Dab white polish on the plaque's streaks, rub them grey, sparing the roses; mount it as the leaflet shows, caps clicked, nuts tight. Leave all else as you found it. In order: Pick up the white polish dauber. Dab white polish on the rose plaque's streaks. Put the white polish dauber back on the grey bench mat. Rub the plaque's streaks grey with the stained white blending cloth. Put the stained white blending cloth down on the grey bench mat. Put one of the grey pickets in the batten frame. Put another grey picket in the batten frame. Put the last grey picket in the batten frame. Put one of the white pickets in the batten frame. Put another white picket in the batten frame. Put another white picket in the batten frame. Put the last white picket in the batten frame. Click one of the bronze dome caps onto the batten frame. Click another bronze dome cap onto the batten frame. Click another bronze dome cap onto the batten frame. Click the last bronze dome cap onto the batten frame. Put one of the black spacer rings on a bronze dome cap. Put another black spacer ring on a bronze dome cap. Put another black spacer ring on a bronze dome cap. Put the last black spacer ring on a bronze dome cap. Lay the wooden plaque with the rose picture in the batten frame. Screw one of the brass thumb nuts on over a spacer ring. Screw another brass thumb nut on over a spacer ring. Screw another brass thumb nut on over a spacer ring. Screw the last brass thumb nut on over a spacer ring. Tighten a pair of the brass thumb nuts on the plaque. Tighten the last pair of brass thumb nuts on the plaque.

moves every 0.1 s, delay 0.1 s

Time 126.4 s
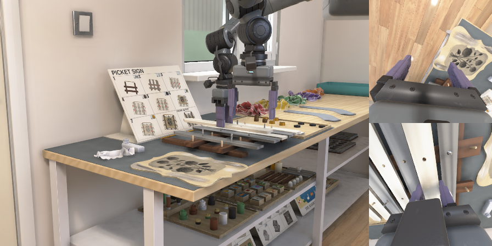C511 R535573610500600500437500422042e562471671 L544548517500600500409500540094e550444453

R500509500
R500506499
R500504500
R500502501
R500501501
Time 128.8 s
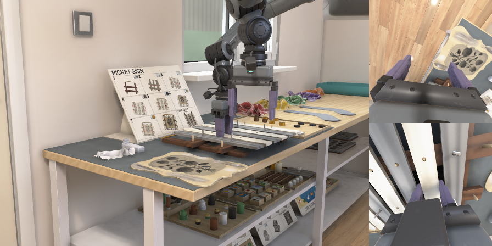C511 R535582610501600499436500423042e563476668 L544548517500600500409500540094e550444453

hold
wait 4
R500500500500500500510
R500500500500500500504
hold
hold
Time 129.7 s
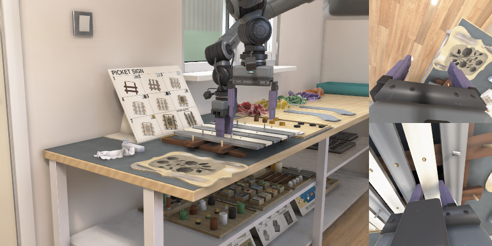C511 R535582610501600499436500423042e563476668 L544548517500600500409500540094e550444453

hold
hold
hold
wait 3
R500493500
R501485501500500500508
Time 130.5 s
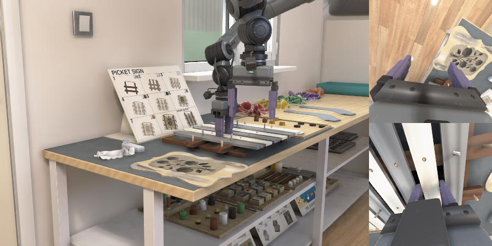C511 R535582610501600499436500423046e563476668 L544548517500600500409500540094e550444453

R502479504
R506476508
R514478520
R522483534
R529488544500499500500
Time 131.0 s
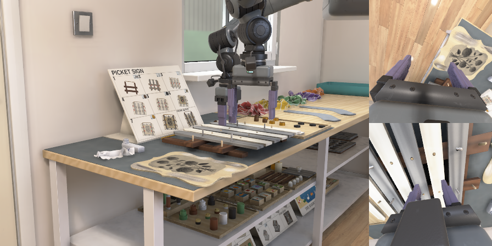C511 R540570617501600499436500423054e564471676 L544548517500600500409500540094e550444453

R533491549
R534494550e537487546
R534496550e540486542
R534498550500499500500
R535500551
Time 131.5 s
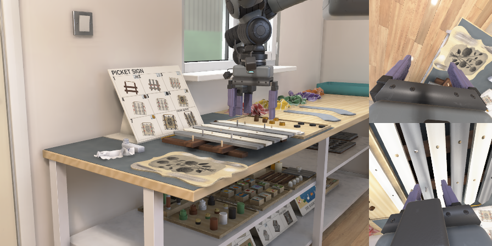C511 R557566644500600499437500422054e583464701 L544548517500600500409500540094e550444452

R535501551
R534502550
R532505547
R529507543501499500500
R523509534
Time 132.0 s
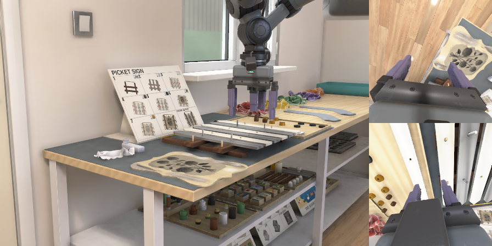C511 R576567671500600499438500422054e613458718 L544548517500600500409500540094e550444452

R515511524500500500500
R508514513e507499501
R503514504
R499508500
hold
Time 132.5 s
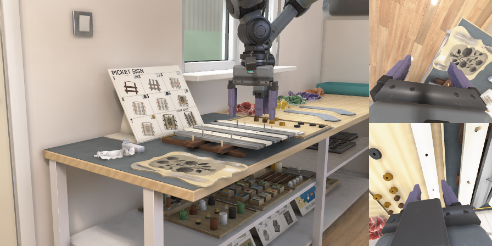C511 R582574680500600500438500421054e623457720 L544548517500600500409500540094e550444453

R500500500
hold
R500501499
R500507499
R500514500
R500522499
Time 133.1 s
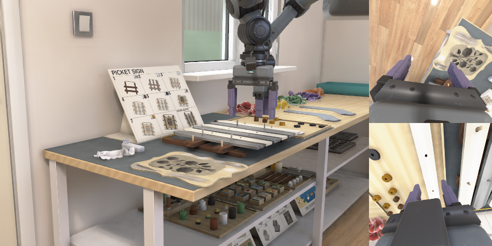C511 R582575680500600500438500421054e622458720 L544548517500600500409500540094e550444453

R500527498
R500524499500501501500
R501518500
R501510500500500500500
R500504500
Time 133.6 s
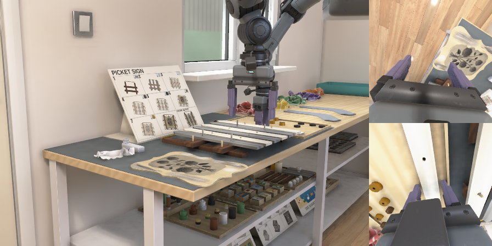C511 R582587679500600500438500422054e618464718 L544548517500600500409500540094e550444453

hold
hold
R500500500500500500476
hold
hold
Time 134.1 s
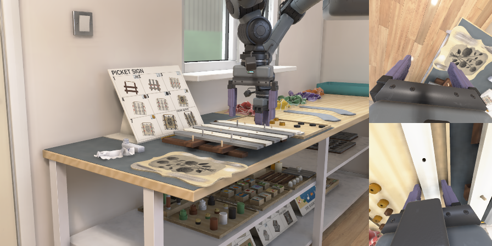C511 R582589679500600500438500422054e617464718 L544548517500600500409500540094e550444453

hold
hold
hold
hold
hold
R500493500
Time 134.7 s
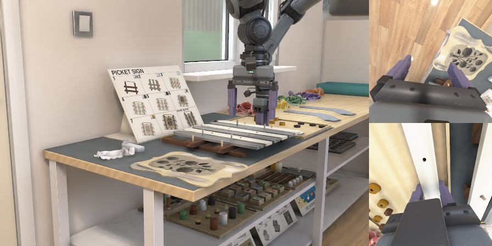C511 R582589679500600500438500422042e617464718 L544548517500600500409500540094e550444453

R500484500
R500473500
R498466497
R490466486e495487502
R480470473
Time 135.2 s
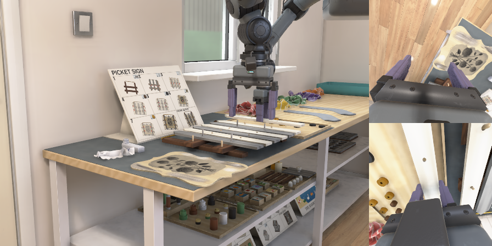C511 R582578679500600500438500422042e622459720 L544548517500600500409500540094e550444453

R471476461
R467482453
R465486450
R463490450e441506471
R463493449
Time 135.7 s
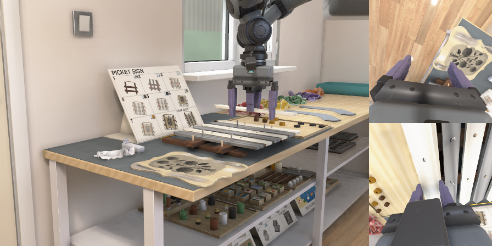C511 R566565657500600500438500422042e600460713 L544548517500600500409500540094e550444453

R463494449
R464496449500501500500
R464498449
R463499449
R463500449e465503450
